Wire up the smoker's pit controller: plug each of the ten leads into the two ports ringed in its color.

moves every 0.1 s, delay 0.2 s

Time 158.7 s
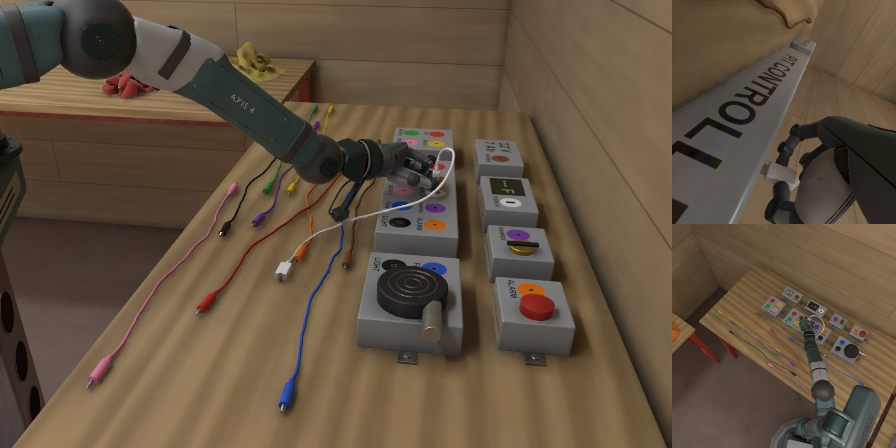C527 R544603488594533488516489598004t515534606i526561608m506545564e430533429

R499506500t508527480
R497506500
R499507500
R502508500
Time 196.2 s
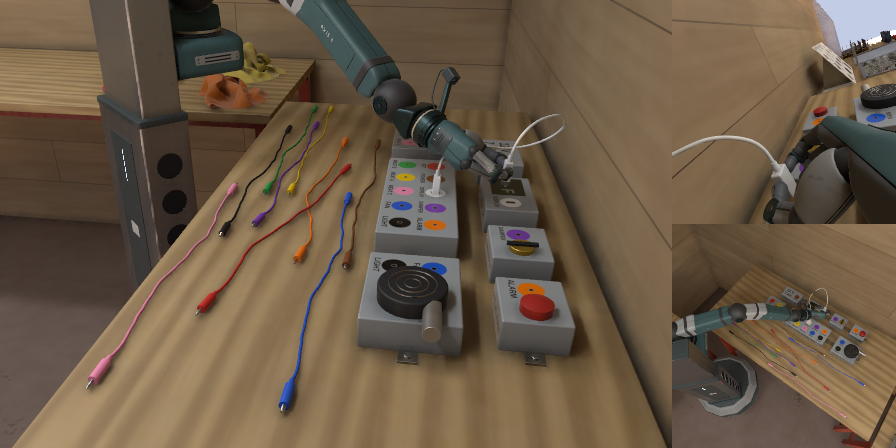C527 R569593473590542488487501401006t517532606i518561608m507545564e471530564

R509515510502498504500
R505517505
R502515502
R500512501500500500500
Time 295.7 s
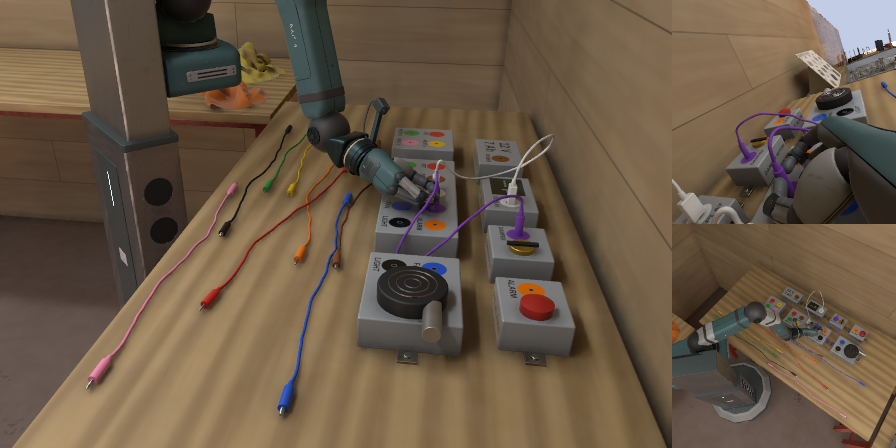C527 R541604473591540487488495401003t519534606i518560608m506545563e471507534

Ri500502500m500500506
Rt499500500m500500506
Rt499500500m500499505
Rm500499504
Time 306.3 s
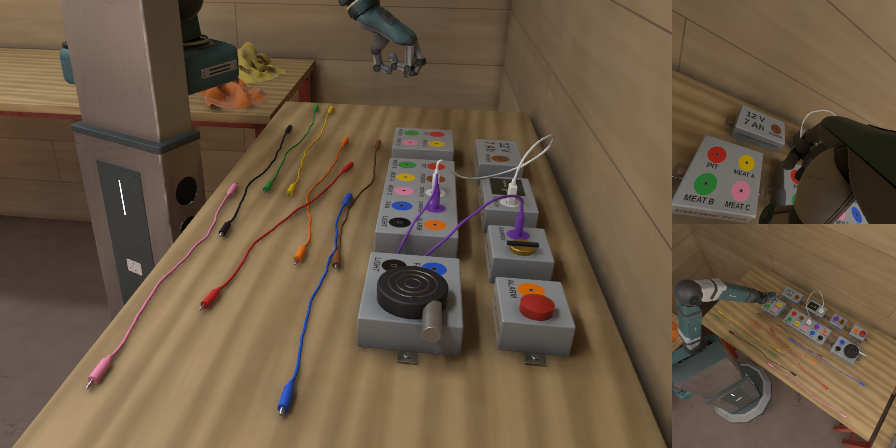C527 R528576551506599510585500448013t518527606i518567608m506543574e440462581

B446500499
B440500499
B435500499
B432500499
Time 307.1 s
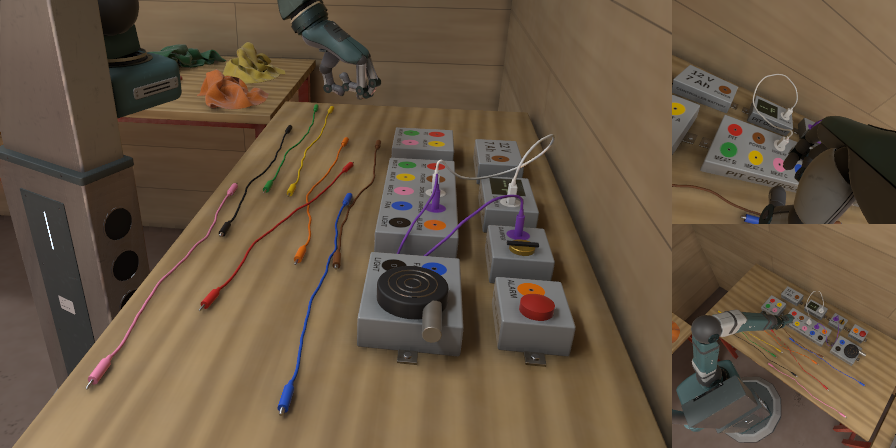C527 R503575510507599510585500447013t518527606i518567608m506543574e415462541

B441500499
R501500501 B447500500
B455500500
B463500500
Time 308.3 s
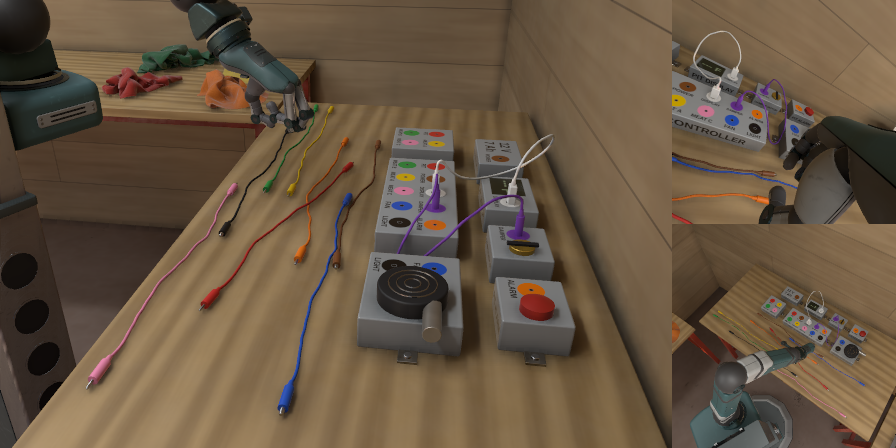C527 R478575467507599510583500444013t518527606i518567608m506543574e391462501

B500500431
B500500433
B500500439
B500500450
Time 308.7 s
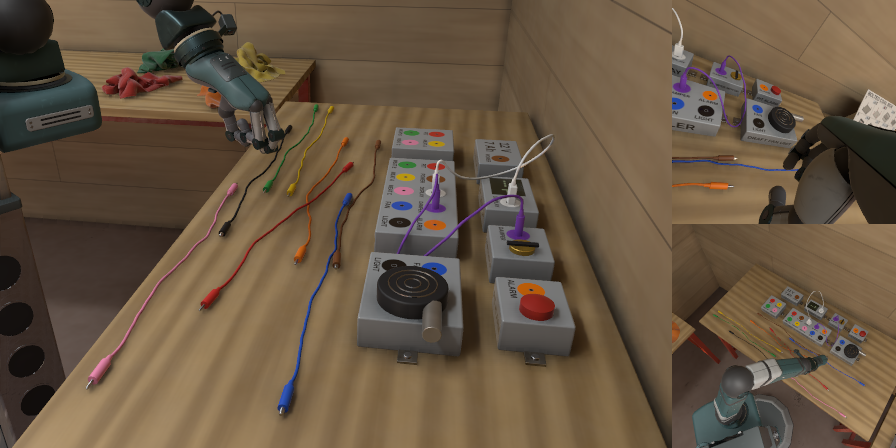C527 R470575445508599508572500430013t518527606i518567608m506543574e391462495

B500500465
B500500482
R500500501
hold
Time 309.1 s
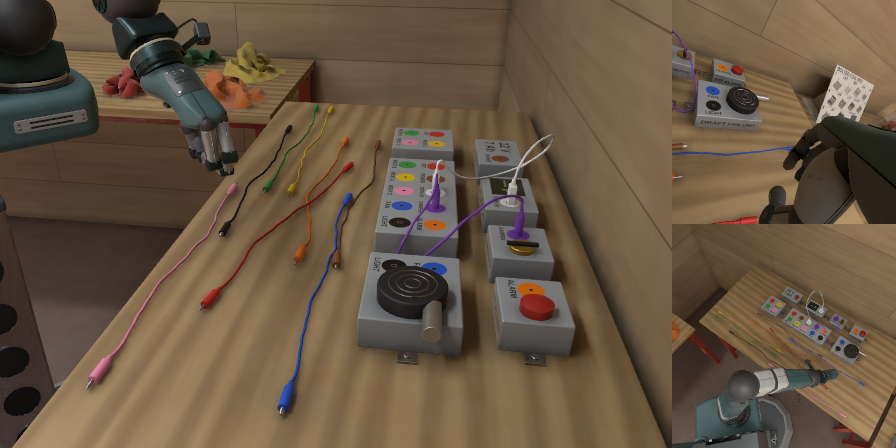C527 R460575429510599507560500420013t518527606i518567608m506543574e389462490

hold
hold
R505504509500498500500t500502500i500497500
R510509519500496500500t500502499i500497499
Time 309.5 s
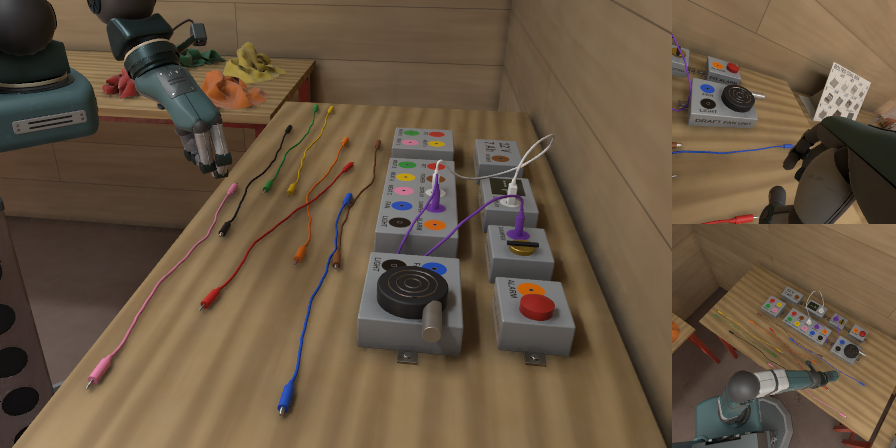C527 R459575428510599507559500420013t518527606i518567608m506543574e389462489

R516514530500493499500t500507498i501493497m500500497
R521518539501491499500t500502499i500497499m500500499
R526522547501489499500t500506498i501494498m500500498
R529524552501488499500t500499501i500499501m500500502
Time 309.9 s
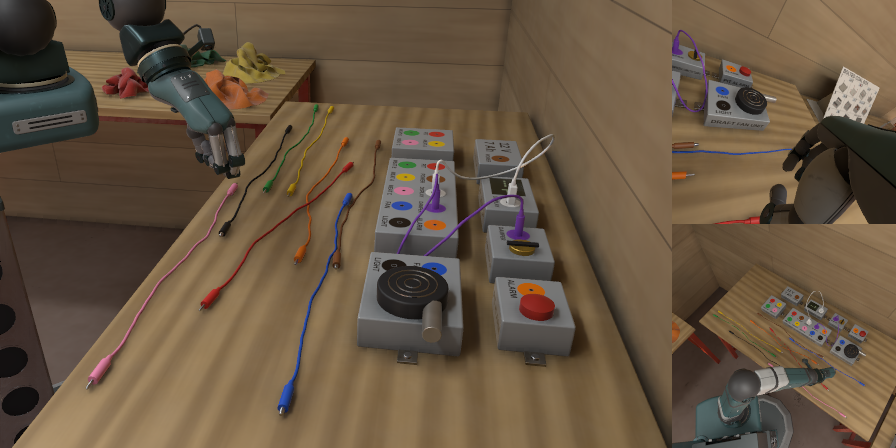C527 R463579435510599508564500423009t518530606i518564607m506543574e391462490

R530525556501487499500t501504499i501495498m500500499
R530525556501487499500t500497502i499503502m500500502
R530525557502487499500
R531525557502487499500
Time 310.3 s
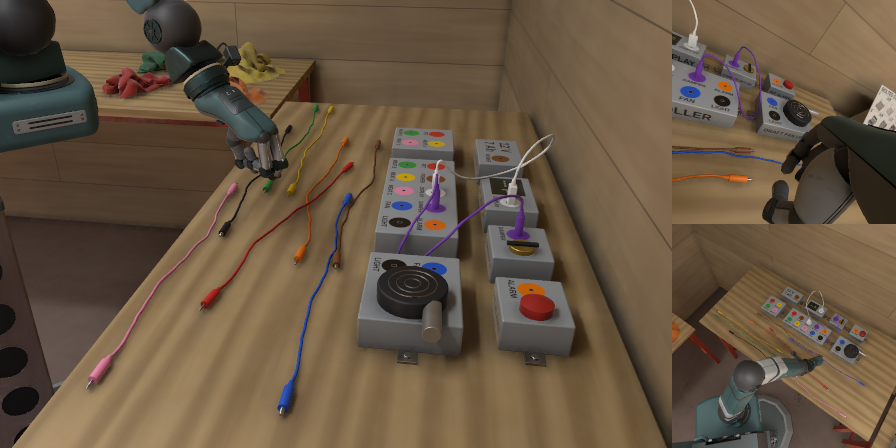C527 R473589455509599510576500435003t518533605i518559606m506543573e400465491

R531525557501487499500i500502500
R530525557501487499500
R527522552501489499500
R523519544501491499500
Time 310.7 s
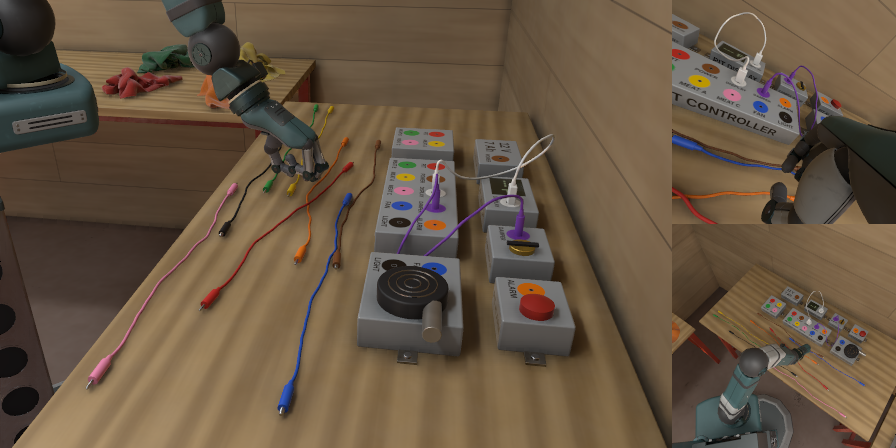C527 R485599478507599513587500451007t518531607i518563608m506543574e413471495

R517514533501494499500
R512510524501496499500
R506505514
R503501506500499500500
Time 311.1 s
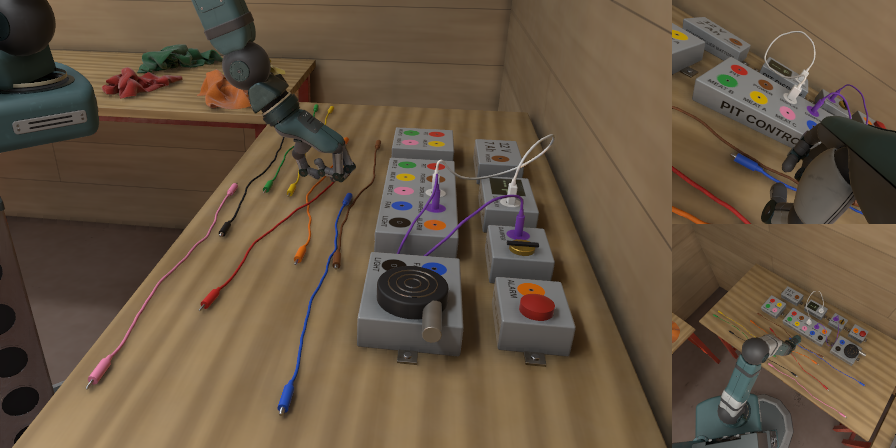C527 R495607496506599515593500463007t518531607i518563608m506543574e424478501

hold
hold
R505505501498497500500
R511509502496494501500
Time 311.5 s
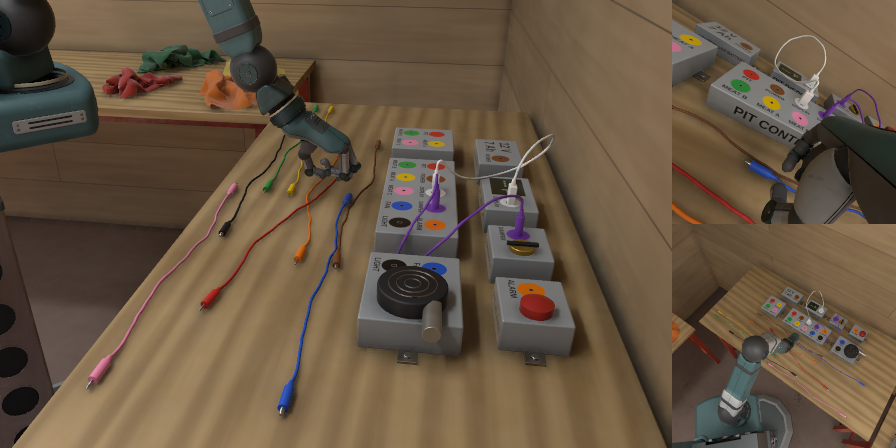C527 R496609499506599516594500465007t518531607i518563608m506543574e425479503

R516514504494491502500
R517517504493489502500
R513518503495492501500
R507516501
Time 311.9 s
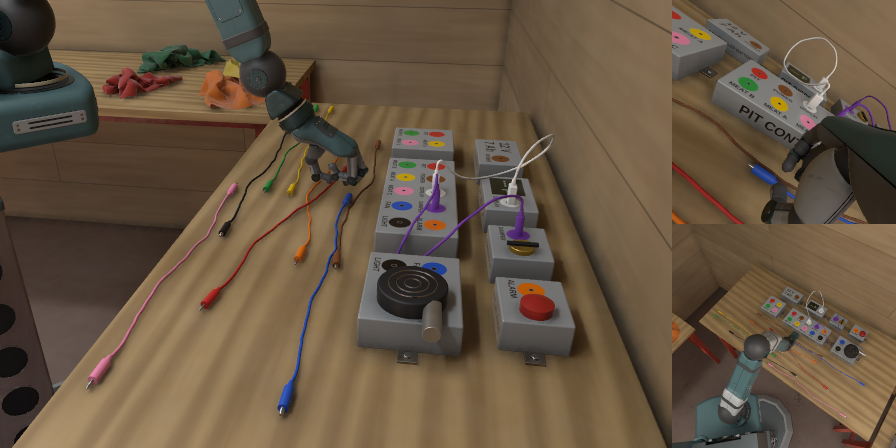C527 R500612500503599512596500473007t518531607i518563608m506543574e429482503

R502513500499499500500
R500509500
R496504501
R493501502
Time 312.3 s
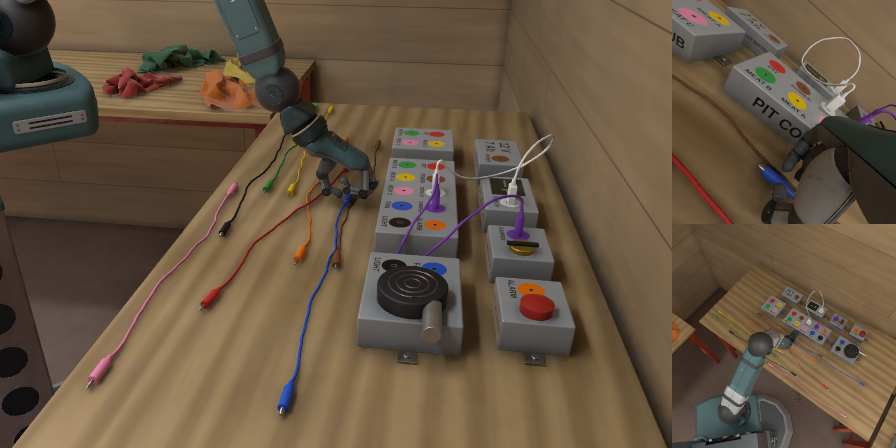C527 R504619501501600507598500480007t518531607i518563608m506543574e434488503

R491500502500500500500
R492500502
R496501501
R500502500
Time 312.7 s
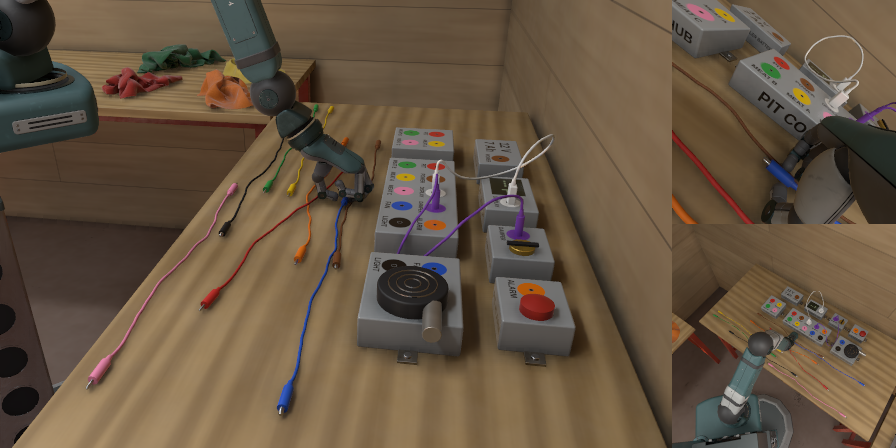C527 R501620501502600507598500481007t518531607i518563608m506543574e434488503

R502504500
R502504500t500504500i500496501
Rt500503499i500499501m500500499
Rt500506497i500497499m500500497
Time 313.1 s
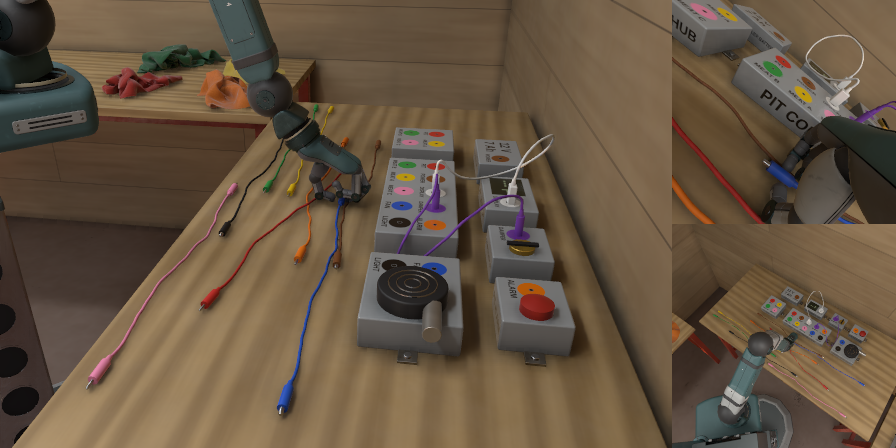C527 R501621501502600507598500481007t518531607i518562607m506543574e434489503

Rt500499500i500500501m500501500
Rt500502499i500497500m500500499
Rt501504498i501495499m500500497
R499503501500501500500t501507497i501493498
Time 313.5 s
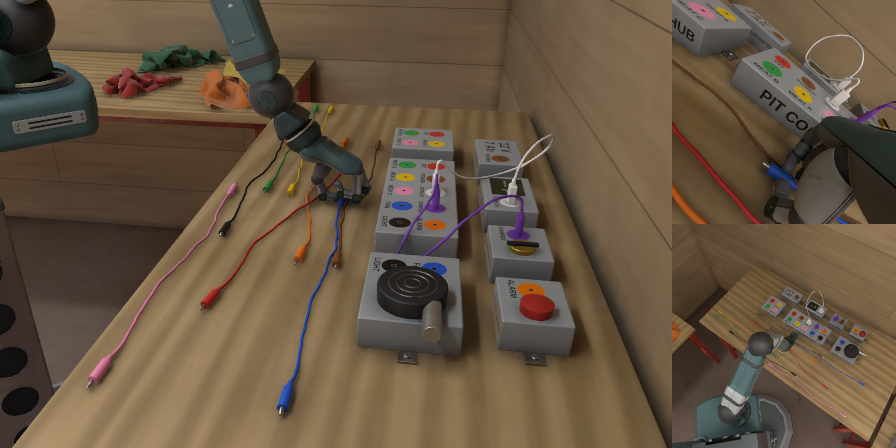C527 R501621501502600507598499481001t518535605i518560606m506543572e435489503

R498502500503505498500m500500497
R498502500507509496500t500506498i501493498m500500497
R498503500510514493500m500500497
R498503500513517491500t500506497m500500497
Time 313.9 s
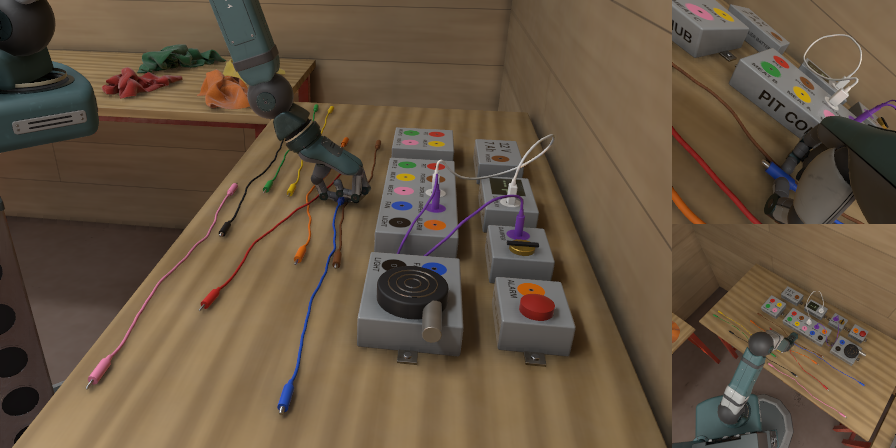C527 R501621501504600509598498478000t518536605i519558606m506543569e435489503

R498503500515518490500t500506498m500500497
R498503499517519489500t500504498i501495498m500500497
R498503499518519489500t500503499i501496499m500501498
R498503499518518489500t500502499i500497499
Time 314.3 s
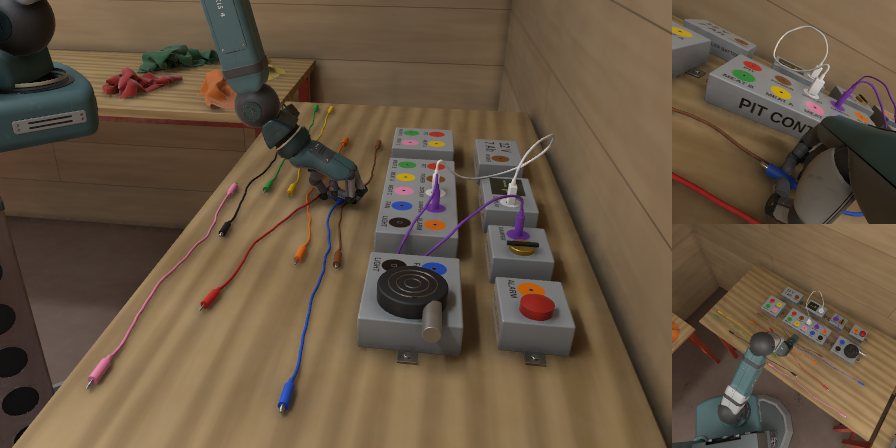C527 R502621502519595523590493456000t518536605i518558607m506543566e436491502

R498503499518517489500t500501500i500498500m500501500
R498503500518515489500t500501500m500500502
R499503500516513491500t500501500i500499500m500500503
R499503500512510493500i500498500m500499504
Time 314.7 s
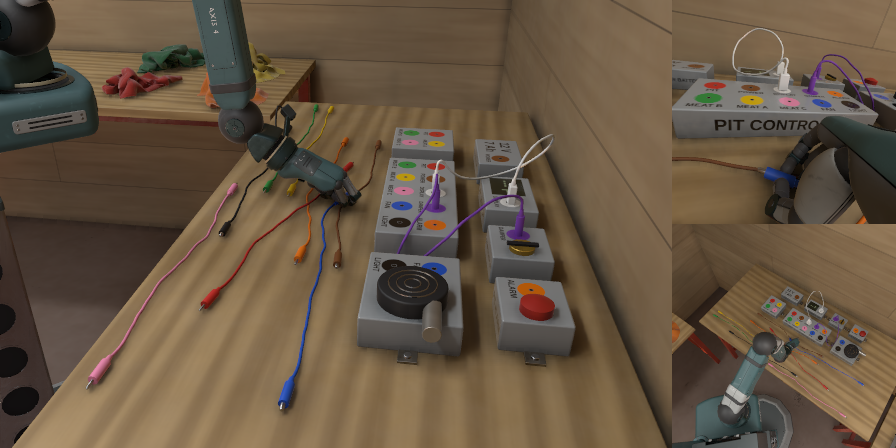C527 R502621502542582539574494433000t518536605i519558607m506544564e439495501

R499502500507505496500t501505498i501496499
R499500500t501508496i501493497m500501500
R499495500t501509496m500501498
R500490500i501492496m500500497
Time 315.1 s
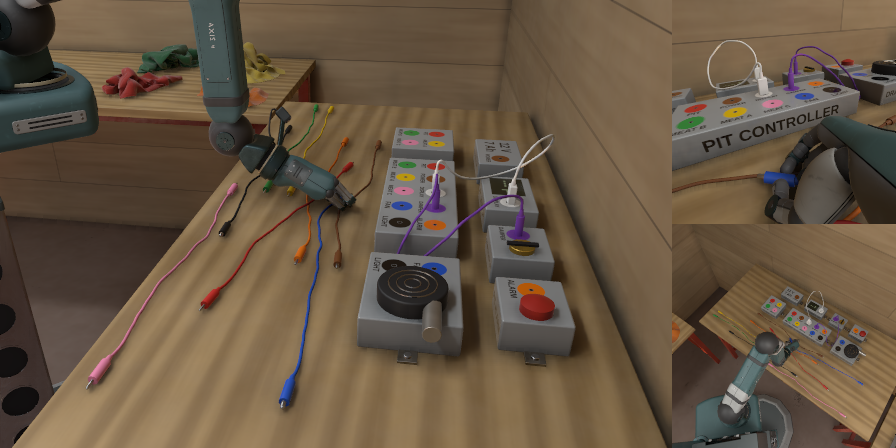C527 R503620502555570545564499423000t518535606i519558607m506543567e441499501

R500484501m500500497
R500481501
R500487501m500501498
hold
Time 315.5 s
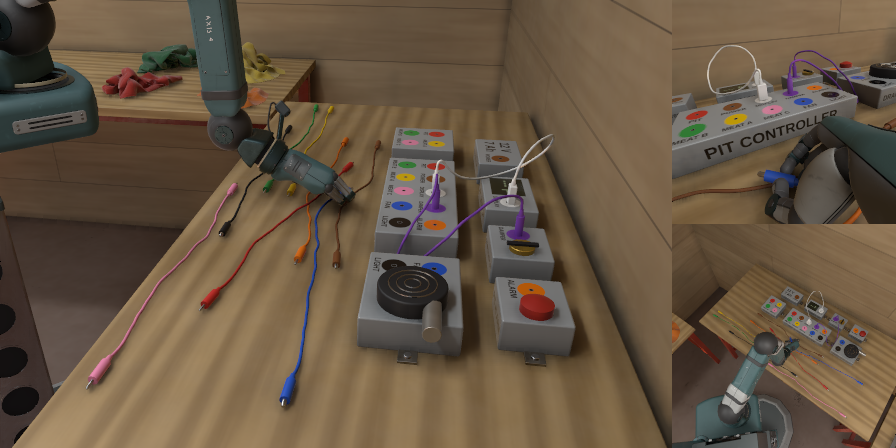C527 R502616502556570545563500423000t518536606i518558608m506544565e439495501

hold
R500500500
R500498499
R500489498
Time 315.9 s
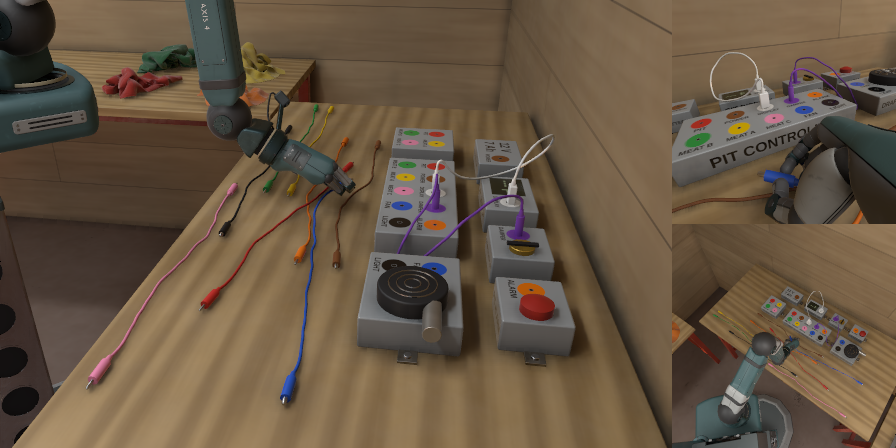C527 R502613503555570545563500423001t518536606i518558608m506545563e437492502

R501478496499500500500
R502465492498500500500
R504456487496500500500
R508454475492500501500
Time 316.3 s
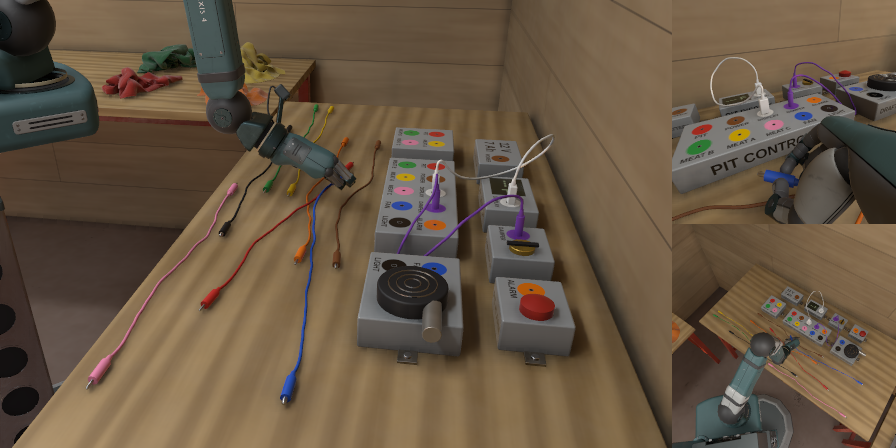C527 R503608502556570545563499423001t518536606i518558608m506545563e434488502

R512459462488500502500
R516472450485499503500
R519486442482498503500
R520494438480497504500
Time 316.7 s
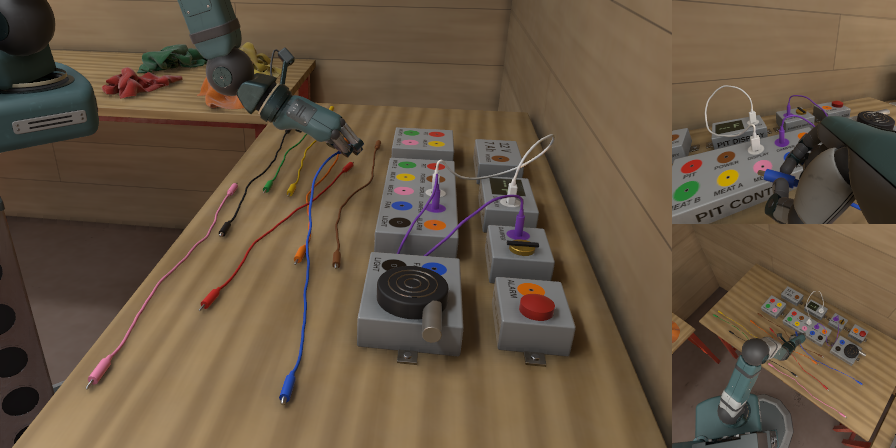C527 R506591492555575537564492423000t518536606i518558608m506545563e421476499

R520495439478495505500
R517494447476492507500
R515493457475489508500
R513494465474487509500
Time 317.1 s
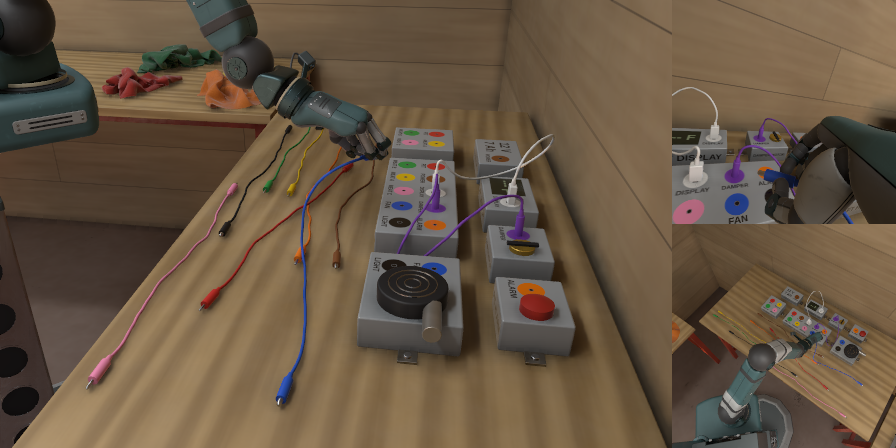C527 R514587467549586517568475431000t518536606i518558608m506545563e421477492

R513494470474486509500
R512494473474486509500
R512495475475486509500
R513495477475486509500
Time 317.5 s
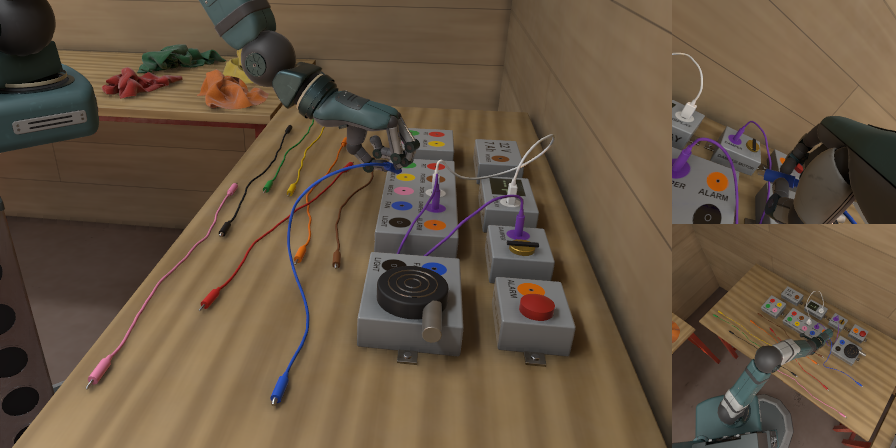C527 R520584450536593491582463457000t518536606i518558608m506545563e422480487

R513496477475486509500
R513496477474486509500
R512498478474486510500
R512500479475486510500
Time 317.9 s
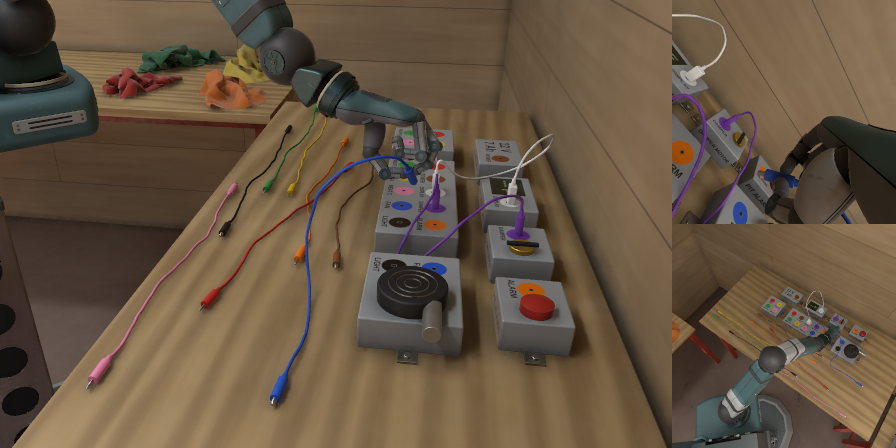C527 R525582439529588464593465489000t518536606i518558608m506545563e425483484

R511506480476487510500
R509519483479489508500
R507531487484491507500
R505532492490494504500
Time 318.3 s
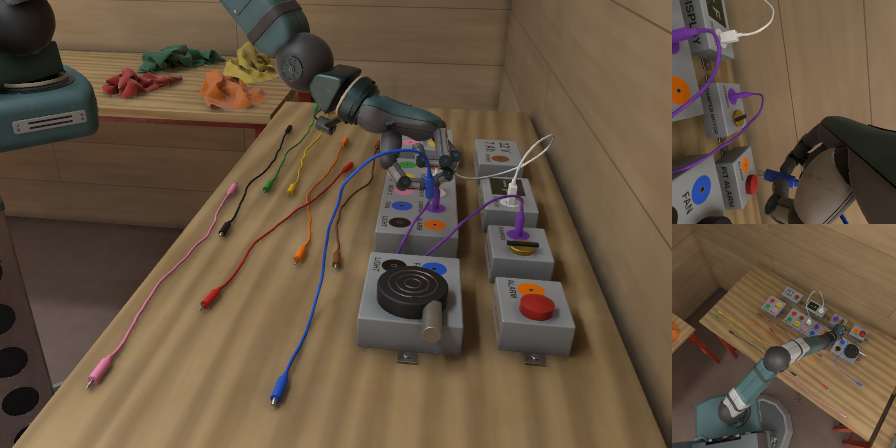C527 R530582429527574439596480518000t518536606i518558608m506545563e428489482

R503524496494497502500
R501513498
hold
R499501500500500500500
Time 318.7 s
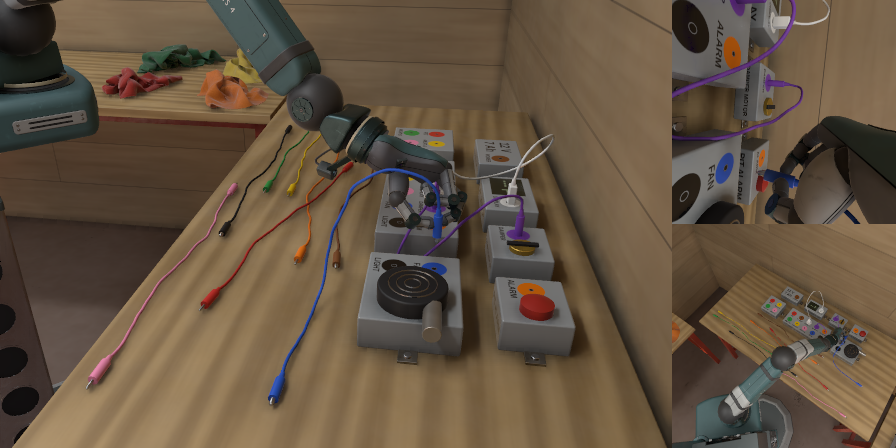C527 R533594425528565429595491530000t518536606i518558608m506545563e434498478

hold
hold
hold
hold
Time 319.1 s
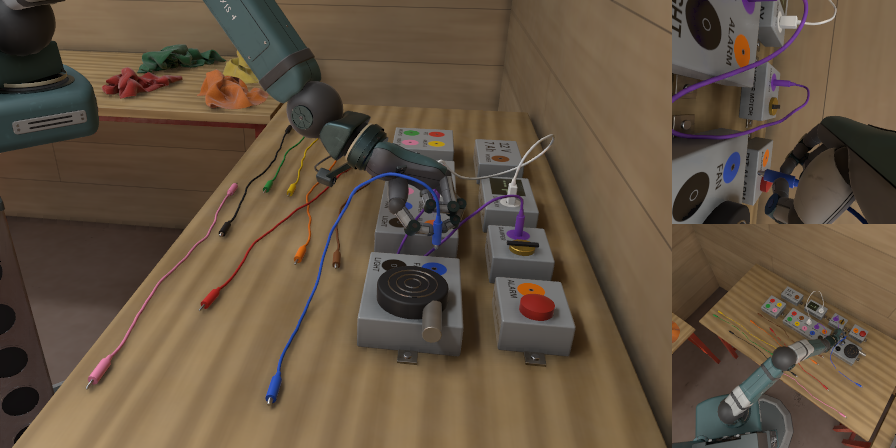C527 R533595424528564429595491530000t518536606i518558608m506545563e434499478

hold
hold
hold
hold
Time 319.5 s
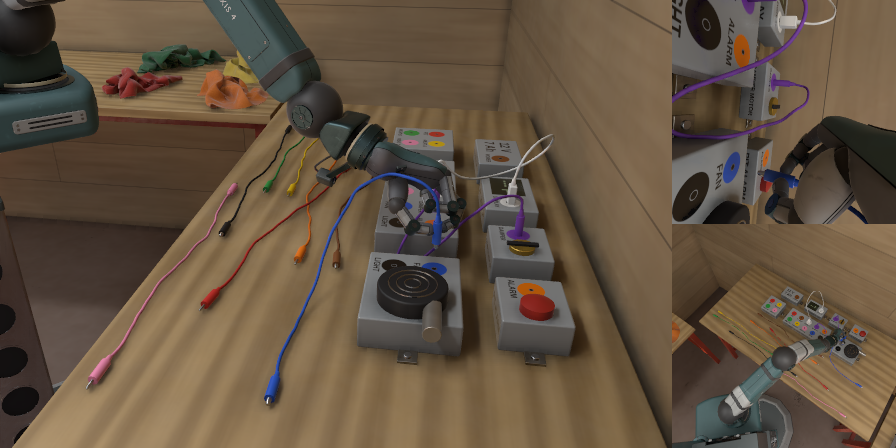C527 R533595425528565429595491530000t518536606i518558608m506545563e434499478

hold
hold
hold
R501505501498499501500
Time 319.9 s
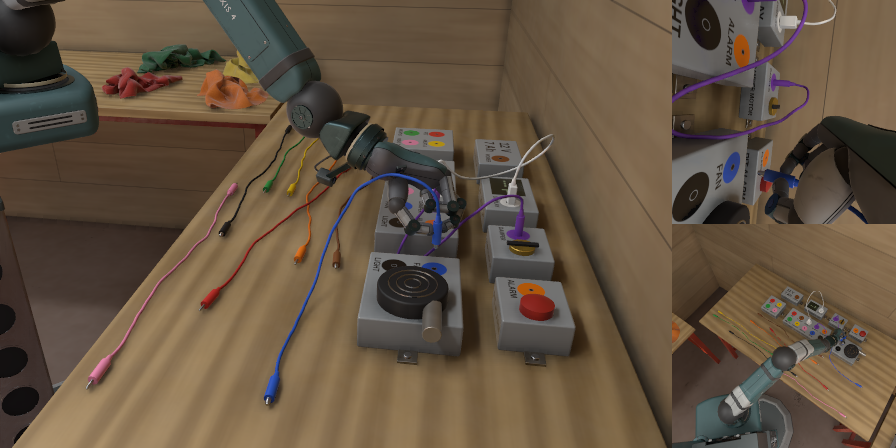C527 R533595425528565429595491530000t518536606i518558608m506545563e434499478

R501511501497498501500
R501514501497498501500
R500514500
R500510500499499500500
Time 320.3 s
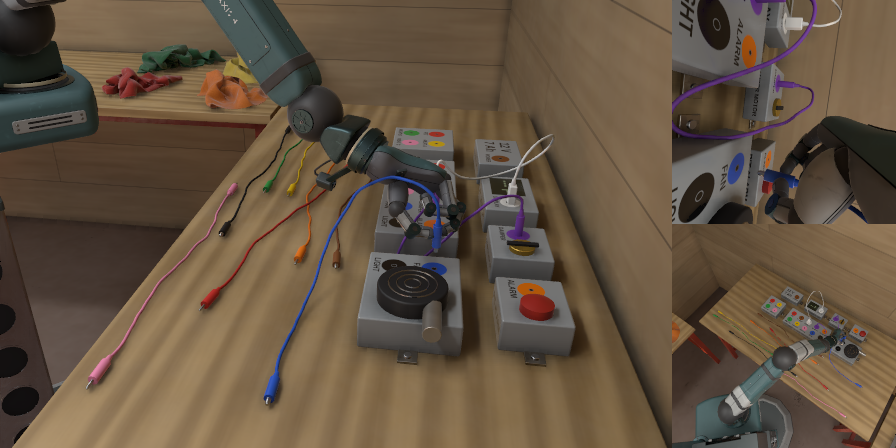C527 R533597425529563428595493532000t518536606i518558608m506545563e435500478

R500506500
R500505501
R500504501500500500500
R500504500
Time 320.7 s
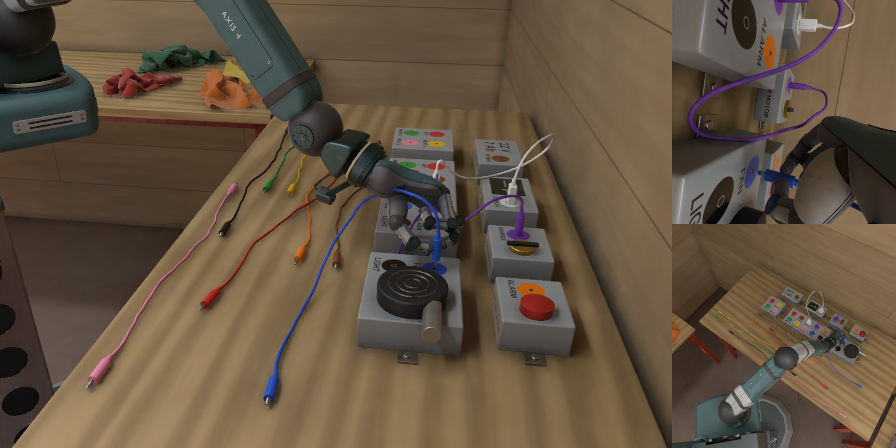C527 R533601425529562427594494533000t518536606i518558608m506545563e437503477

R500504500
hold
hold
hold
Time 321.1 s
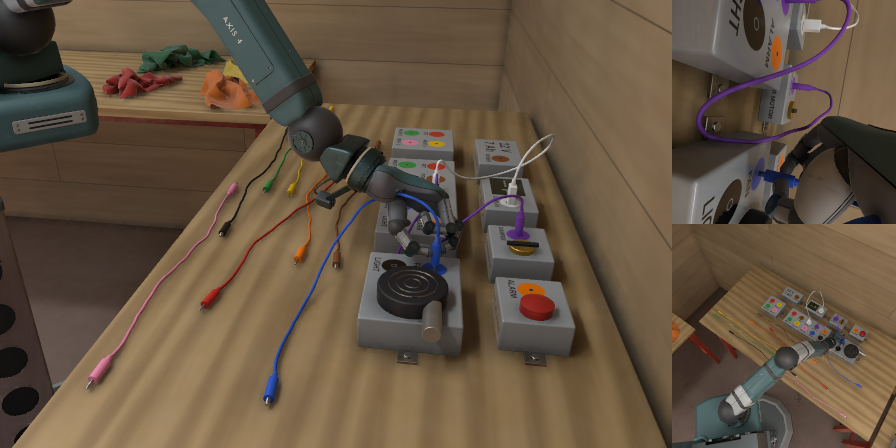C527 R533603425530562427594494533000t518536606i518558608m506545563e437505477

hold
hold
hold
hold
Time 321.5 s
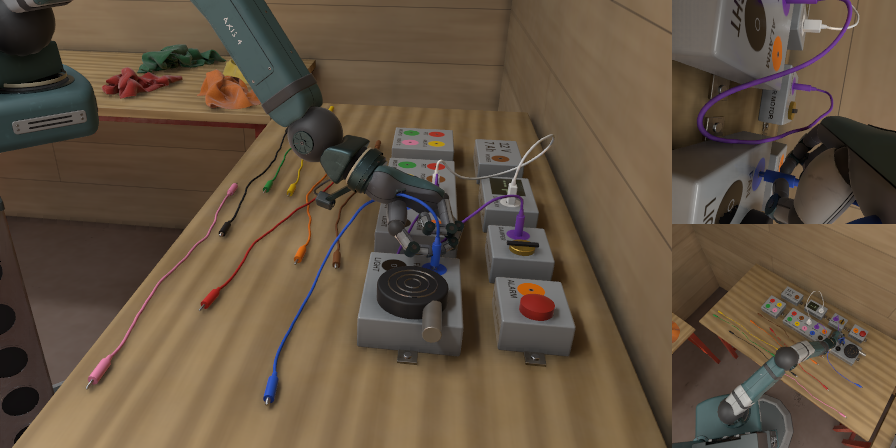C527 R533603425530562427594494533000t518536606i518558608m506545563e437505477

R500502500
R499504500t501512493i502488493
R499505500t502513492i503487492
R499506500t502514492
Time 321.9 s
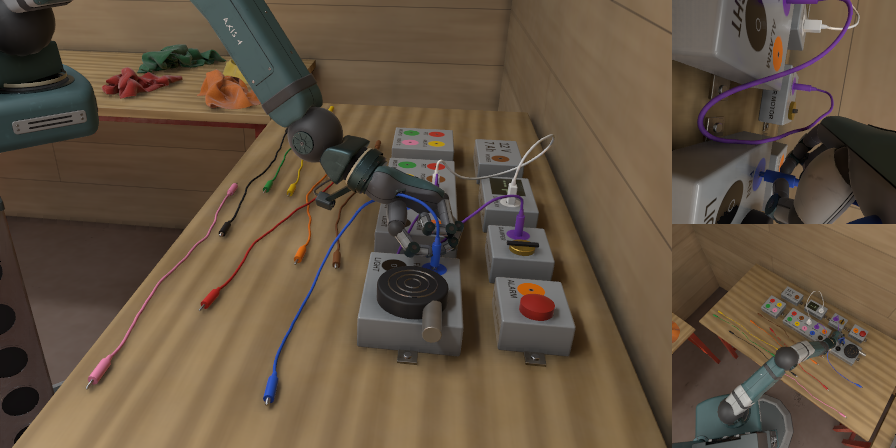C527 R533603425530562427594494533000t517536606i518558608m506545563e437505477

R499506500
hold
R499505499
R500506498
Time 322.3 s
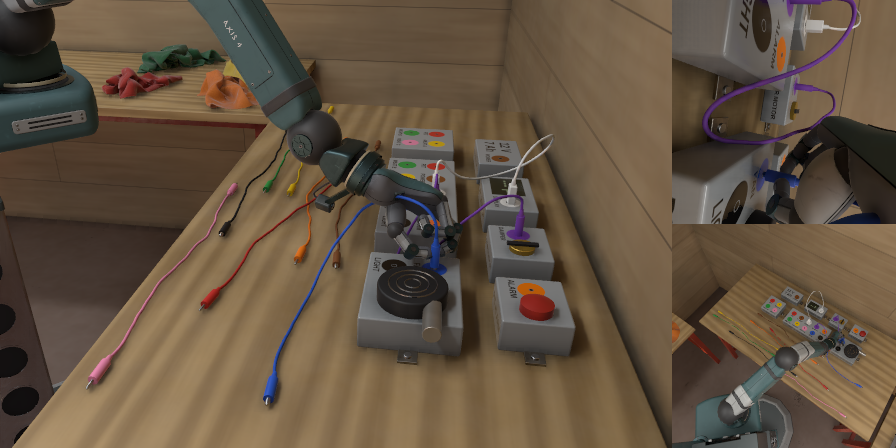C527 R533604425530561427594494533000t517536606i518558608m506545563e437505477

R500506499
R499506501
hold
hold
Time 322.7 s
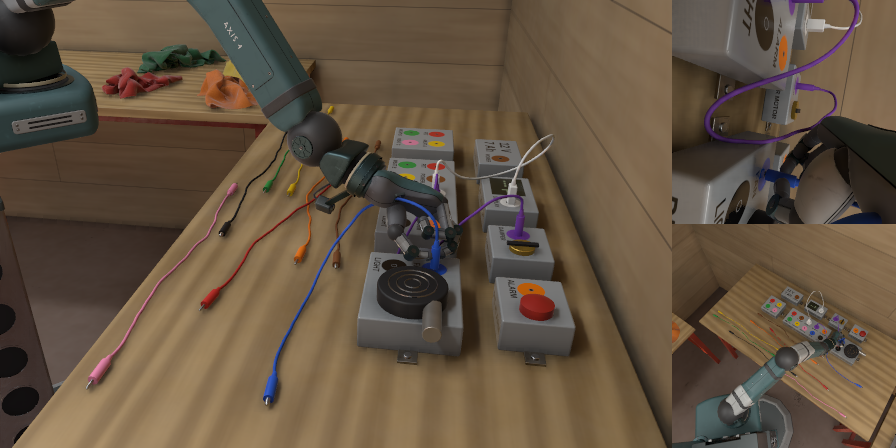C527 R533605425530562427594494533000t517536606i518558608m506545563e438506477

hold
hold
hold
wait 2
R500501500
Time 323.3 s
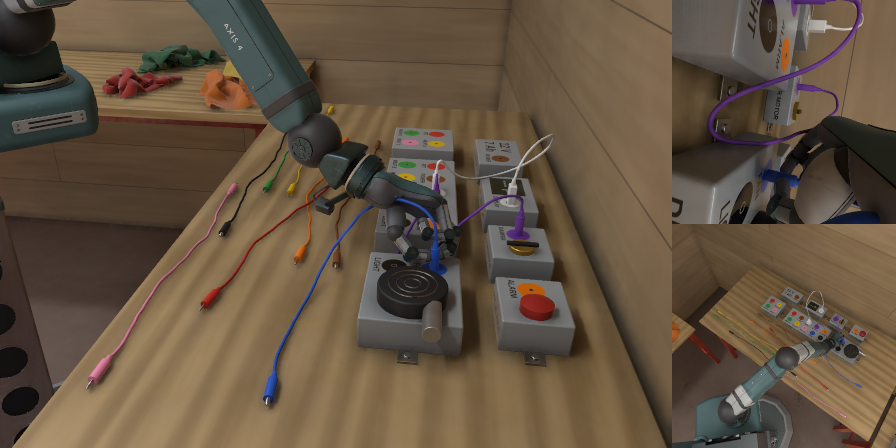C527 R533605425530562427594494533000t517536606i518558608m506545563e438506477

R500500500
R500499500499499500500
R500499500497498500500
R500499501495497500500
R500499501494497501500
R500500501493497501500
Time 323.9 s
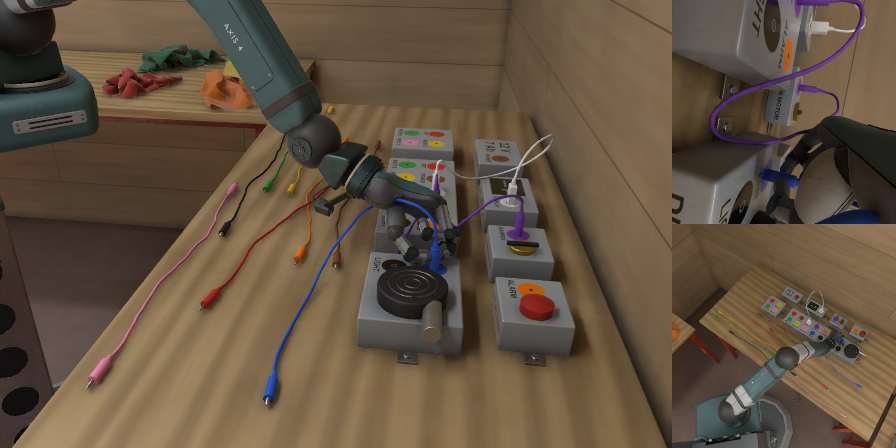C527 R533605425530560426594495534000t517536606i518558608m506545563e438506477

R500500500494497500500
R500500500495498500500
R500500500497498500500
Rt501509495i502491494m500499503
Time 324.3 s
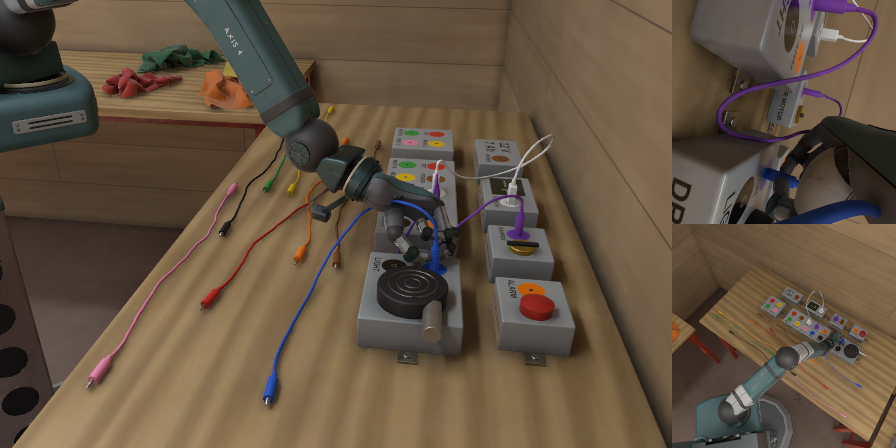C527 R533605425533553422592499539000t518536606i518558608m506545563e438507477

Rt500499500i500500498m500498507
R500499500500500500500t500493501i499506500m500499507
Rt500492502i499508500m500500506
R500500500t500493501i499507501m500501504
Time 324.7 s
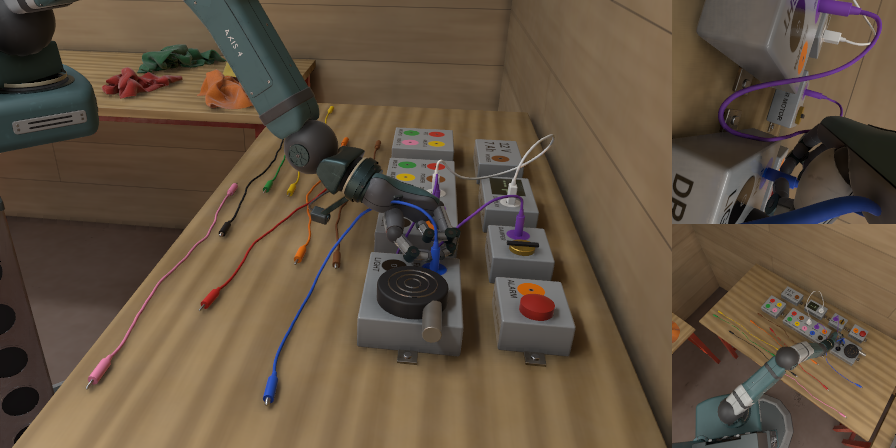C527 R533605425534551421592500540000t518536606i518558607m506543567e438507477

Rt500497500i500503500m500500502
Rt500500499m500500503
R500499500i500499500
R500497500
R500494500
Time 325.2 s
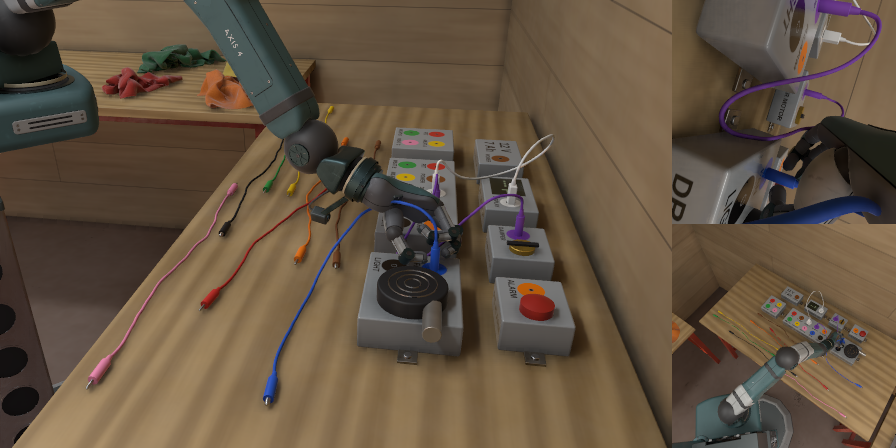C527 R533605425534551421592500540011t518528607i518566608m506544573e438507477

hold
hold
hold
hold
